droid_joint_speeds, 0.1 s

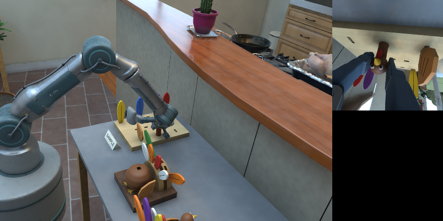R joints 47 44 97 59 56 -131, 554 -306 76, 53 48 -70, -66 75 1, 35. Torso joints 49. Base. Camera -542 -868 912, 78 36 -52, 47 -88 9

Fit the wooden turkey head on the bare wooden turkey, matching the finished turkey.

[0.00, -0.12, 0.02, -0.05, 0.05, 0.10, 1.00, 0.000, 0.000, 0.000, 0.00]
